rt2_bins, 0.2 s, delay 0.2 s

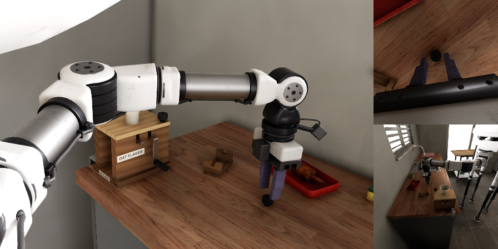R 784 -240 853, -1 0 -100, -81 -59 1, 34. Base. Camera 102 -248 1261, 89 26 -38, 30 -95 5

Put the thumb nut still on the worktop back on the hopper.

0 128 128 125 128 128 128 176 128 128 128
